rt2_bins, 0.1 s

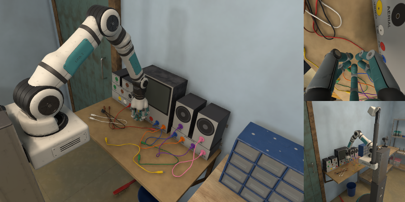R 578 50 99, 2 -1 -100, 30 -95 1, 19, tips 0 -19 144, 17 -5 144, 10 14 144, -10 13 144, -16 -5 144. Base. Camera -96 -623 853, 63 55 -55, 69 -72 7

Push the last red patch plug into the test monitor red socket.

0 123 133 127 129 128 106 207 128 128 128 128 128 128 128 128 128 128 128 128 128 128 128 128 128 128
